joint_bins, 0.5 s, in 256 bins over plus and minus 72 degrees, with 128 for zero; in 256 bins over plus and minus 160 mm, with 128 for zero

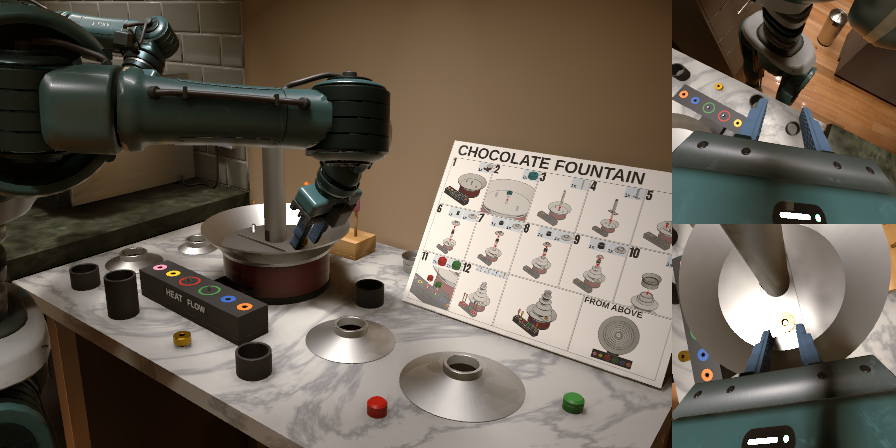R joints 86 27 -105 81 -63 52 -59, 495 -19 109, -9 53 -84, 98 18 0, 33. L joints 113 67 -109 124 -36 91 -95, 240 195 288, -61 -36 -71, -51 86 0, 46. Torso joints 505. Base. Camera -63 -882 487, 55 77 -32, 81 -58 1

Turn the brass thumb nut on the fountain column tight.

127 121 130 119 129 130 127 75 128 128 128 128 128 128 128 106 128 128 128 128
